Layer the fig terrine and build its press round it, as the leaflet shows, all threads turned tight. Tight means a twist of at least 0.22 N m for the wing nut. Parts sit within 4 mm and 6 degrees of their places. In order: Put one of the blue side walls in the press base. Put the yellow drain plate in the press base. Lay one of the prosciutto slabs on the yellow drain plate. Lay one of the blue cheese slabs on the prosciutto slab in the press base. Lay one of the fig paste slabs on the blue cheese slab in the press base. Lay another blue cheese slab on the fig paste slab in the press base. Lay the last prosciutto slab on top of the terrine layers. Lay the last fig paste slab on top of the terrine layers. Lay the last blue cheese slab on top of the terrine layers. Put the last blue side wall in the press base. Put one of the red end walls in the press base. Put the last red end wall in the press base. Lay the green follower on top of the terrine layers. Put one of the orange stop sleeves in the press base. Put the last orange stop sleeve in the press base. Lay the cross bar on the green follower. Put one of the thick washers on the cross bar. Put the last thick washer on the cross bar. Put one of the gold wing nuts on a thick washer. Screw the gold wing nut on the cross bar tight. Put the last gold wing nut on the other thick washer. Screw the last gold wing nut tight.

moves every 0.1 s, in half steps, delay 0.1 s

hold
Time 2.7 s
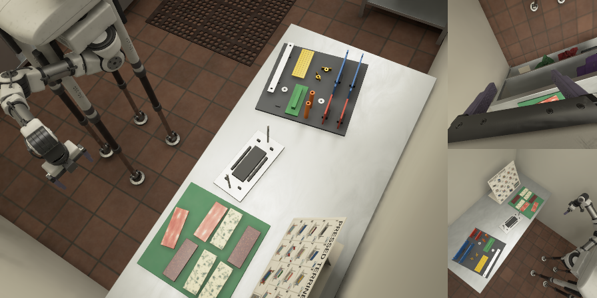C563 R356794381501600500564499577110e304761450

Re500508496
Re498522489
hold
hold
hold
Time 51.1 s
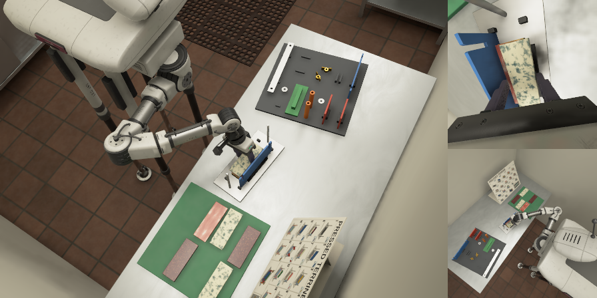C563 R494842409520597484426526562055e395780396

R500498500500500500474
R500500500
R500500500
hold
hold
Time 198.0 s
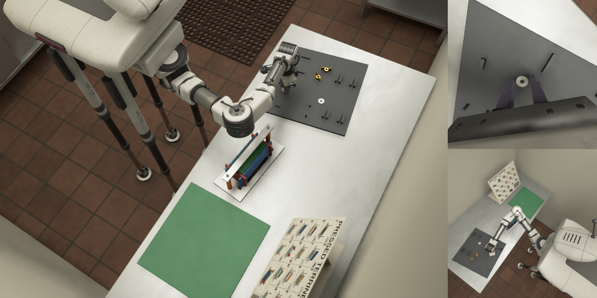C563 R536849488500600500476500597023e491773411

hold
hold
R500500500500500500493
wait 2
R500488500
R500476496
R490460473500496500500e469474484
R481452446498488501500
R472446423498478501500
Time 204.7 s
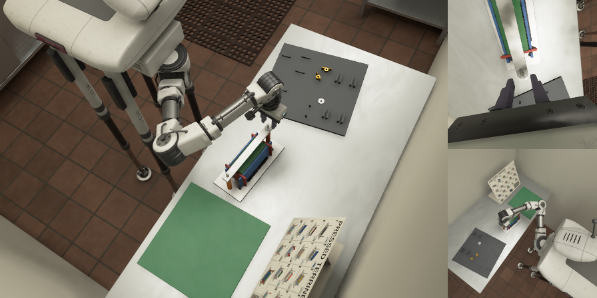C563 R518815431499600500424500564033e440772390

R586522567e601494523
R586536567e601504527
R585540565501500497500e597510532
R585542565e595516536
R585544565e594516543
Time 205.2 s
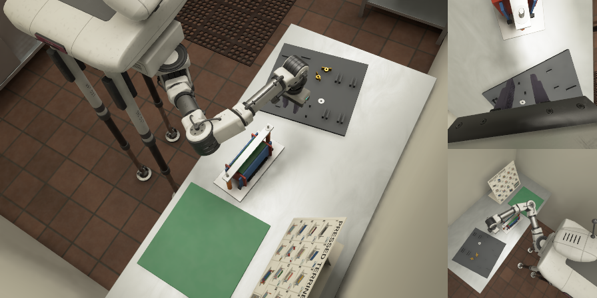C563 R539819447499600500424499564033e466770397

R585544565e590518548
R583546566e586522553
R581548563e580526554
R575550557e569528551
R561548545e556526545
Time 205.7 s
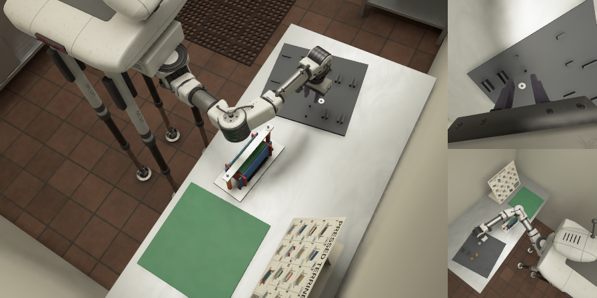C563 R563832466499600500424500564033e494777413

R544546534
R527538521
R516528511
R507514503
hold
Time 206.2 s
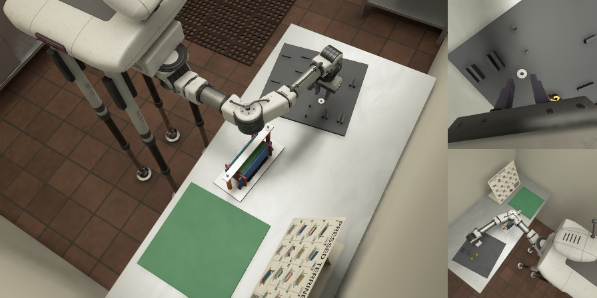C563 R572841472499600500424500565033e500781418

hold
hold
R500522500
R499542498
R499546498e500522496
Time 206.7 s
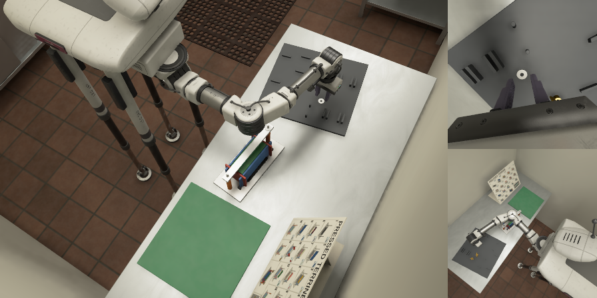C563 R572846472500600500423500564033e500784418

R500534500e498512497
R500518500e499506498
Re500502500
hold
R502502499500500500483
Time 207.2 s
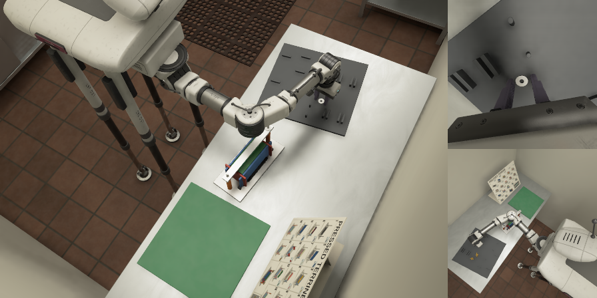C563 R572851472500600500423500564033e500786418

hold
hold
hold
hold
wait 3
R500490500500500500504
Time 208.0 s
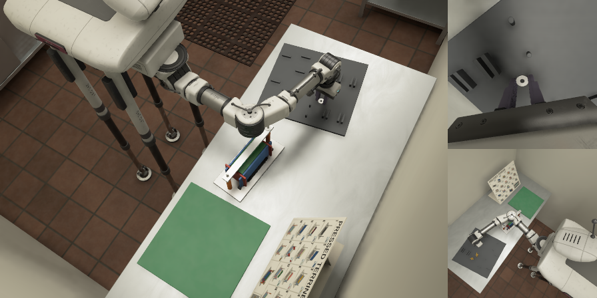C563 R572851472500600500423500564022e500786418

R497476495
R483456473
R468444444e453466458
R457438423e437462447
R452438414e433468448
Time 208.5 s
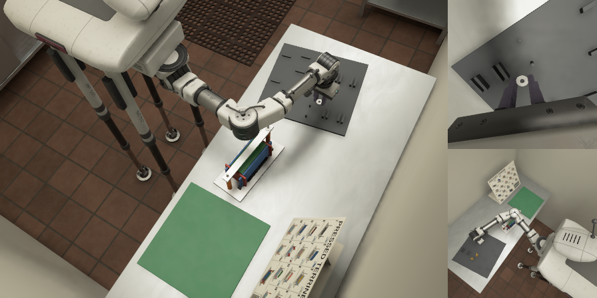C563 R567841464500600500423500564023e496782413

R449444414e426472449
R445448414e424474453
R437452417e418478454
R430458416e413482457
R425464420e408486461
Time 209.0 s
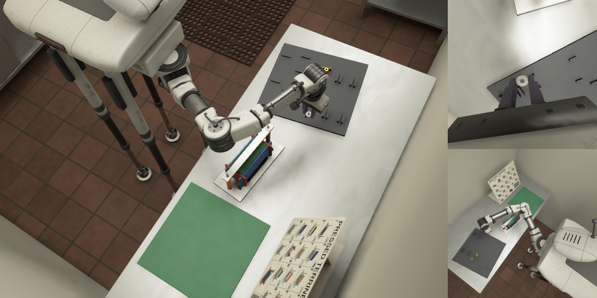C563 R553827442500600500423500564023e476774400

R420468423e404488465
R417472426498500501500e401492469
R416474427e400496475
R412478430e397496481
R410480431
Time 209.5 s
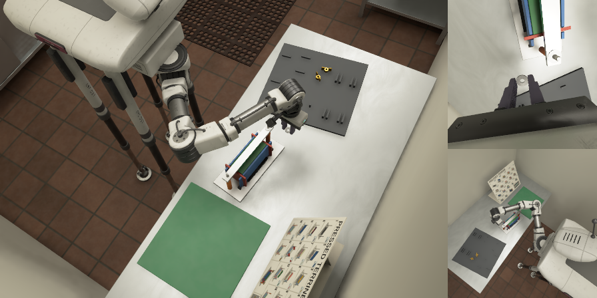C563 R529819421501600500423501564023e445772390

R408482430
R407482433e396508498
R407484433e397508505
R408484434e396488517
R408484434e395476527
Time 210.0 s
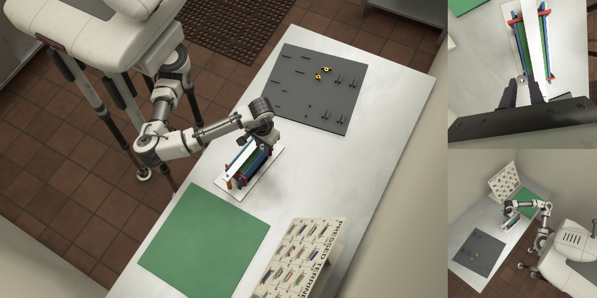C563 R507814405501600500423501564023e422774390

R407484433e401484530
R409486436e414504527
R416490439e421496532
R428496448499500503500e435480535
R443504460e452484529
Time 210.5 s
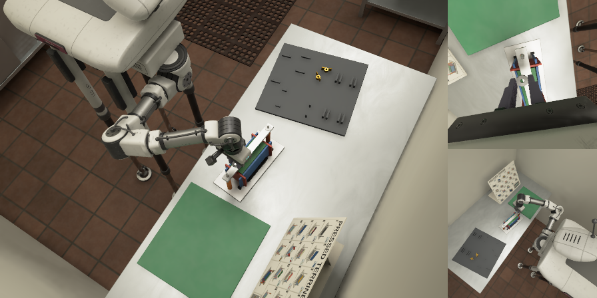C563 R482811387500600500423500564023e394770399

R469514477
R490518492
R500514500
hold
hold
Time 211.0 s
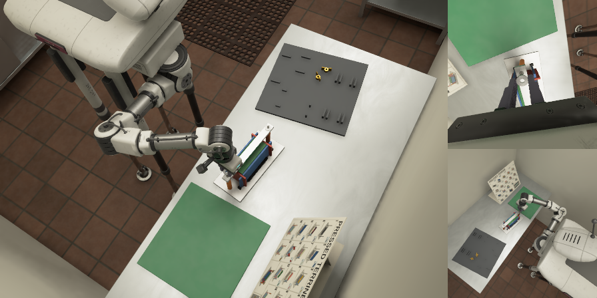C563 R478814385500600500423500564023e391771401

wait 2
R502502499
R501504497502500499500
R501506497
R501506497
R501508497
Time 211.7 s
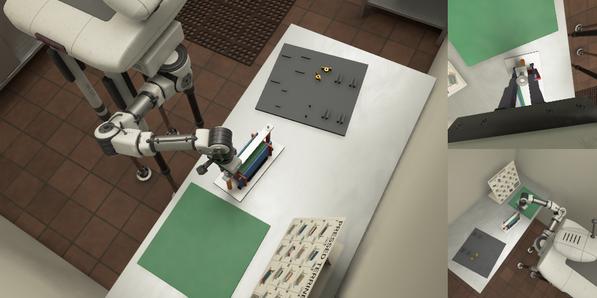C563 R478815384500600500423500564023e391772401

R500510500
R500510500
R500506500
R500504500
hold
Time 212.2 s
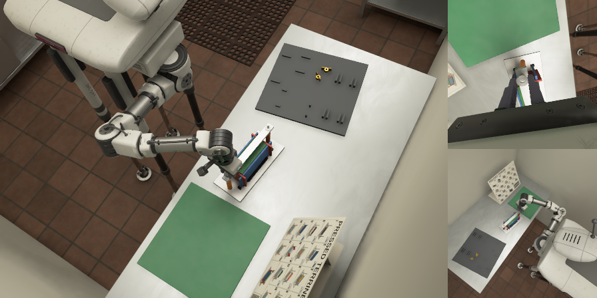C563 R478817384500600500423500564023e390773400

R500502500
hold
R500504500
hold
R500500500
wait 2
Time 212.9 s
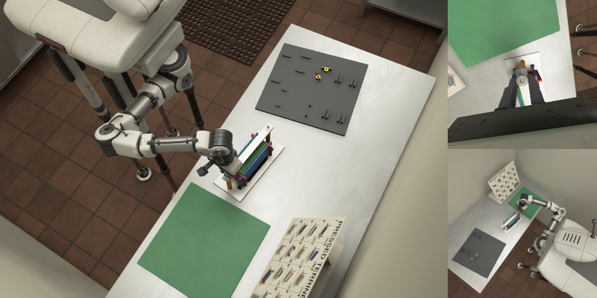C563 R478817384500600500423500564023e390773400

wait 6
R502500499
hold
R502502499
R500502500
hold
R501502497
R502502499
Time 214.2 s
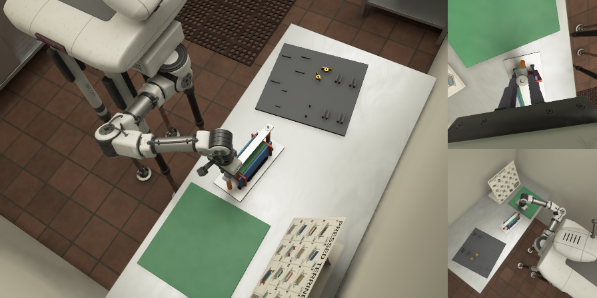C563 R478817384500600500423500564023e390773400

hold
R501502502
R502502499
R502502499
R502502499
R500504500
R500508500
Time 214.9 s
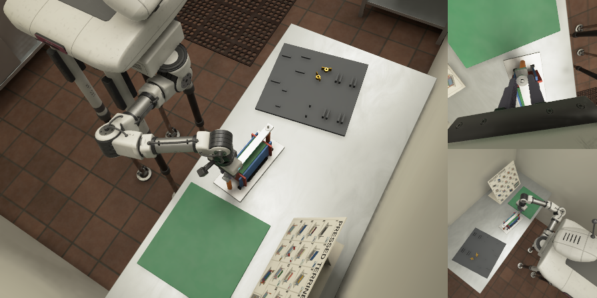C563 R478818384500600500423500564023e391774400

R500510500
R500510500
R500510500
R500510500
R500508500
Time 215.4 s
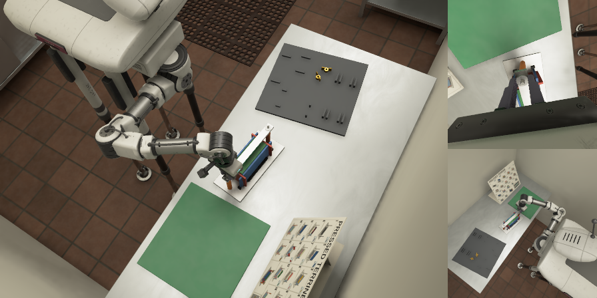C563 R478820384500600500423500564023e390775400

R500508500
R500506500
R500504500
hold
hold
R500500500502500499510
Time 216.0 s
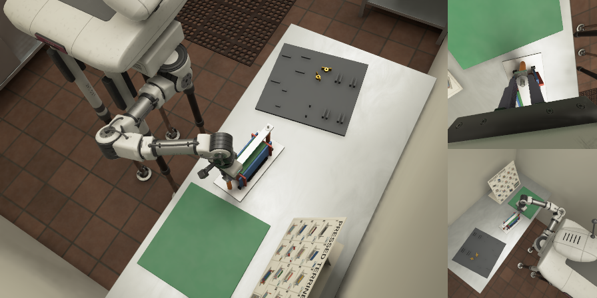C563 R478822384500600500423500564023e390776400

hold
hold
hold
hold
hold
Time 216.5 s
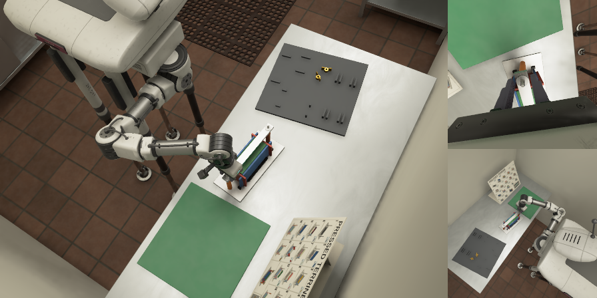C563 R478822384501600501423500564033e390776400

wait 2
R501476502
R505450504500500500496e508468505
R518432522
R534432545498498501500
R553452566498488501500e548462490
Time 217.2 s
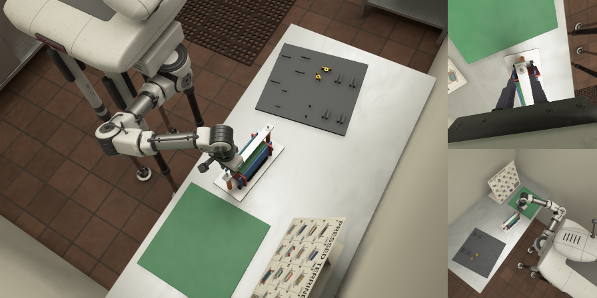C563 R481810388501600501423500564029e394769400

R564478581500478500500e558474483
R570500586502476499500e565484479
R570512586500476500500e571490478
R568518587500478500500e577490481
R570518586500478500500e586492483
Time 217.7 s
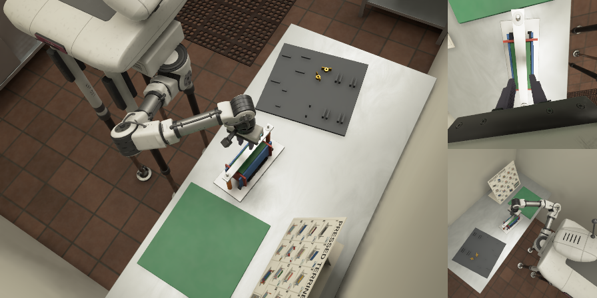C563 R497808408500600500413500549029e407764396

R570518586502478499500e590492487
R570520586502478499500e595492491
R570520586500478500500e598492496
R571520588499478498500
R570518586499480498500e614526498
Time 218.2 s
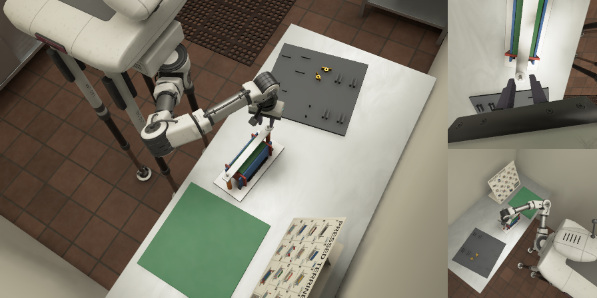C563 R516813431500600500405500531029e431762393

R570518586502480499500
R570520586502478499500
R571520588500478500500
R569518589500478500500e606500538
R568518587502478499500e598498545
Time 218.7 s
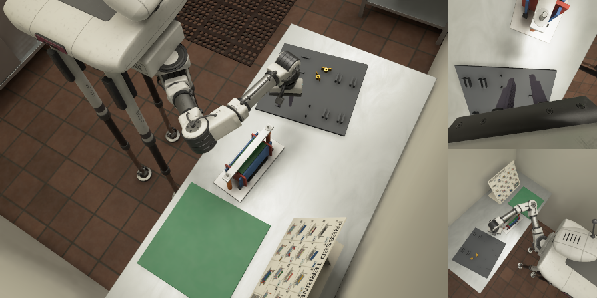C563 R534819453499600500401499512029e461766396

R568518585501478497500
R570520586499480498500
R571520588500480500500e593510563
R571520588500478500500e586510567
R567520586502478499500e581516570
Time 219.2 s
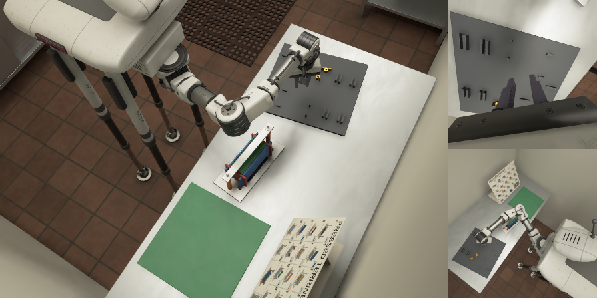C563 R552824476499600500400499493029e487768410

R566524584502478499500e575522572
R564534578501478497500e567526571
R558544572499480498500e558530568
R545550554e544532553
R530550538e529528536
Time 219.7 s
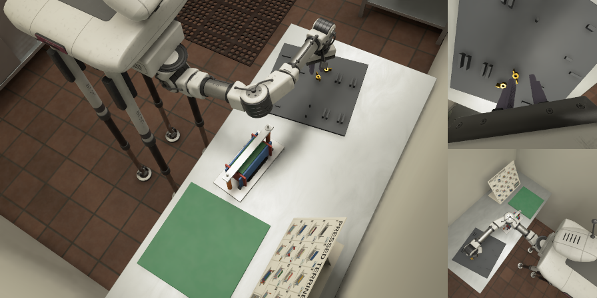C563 R569834498500600499403499474029e509776432

R517540520502500499500e516520518
R509528511
R505514504
hold
hold
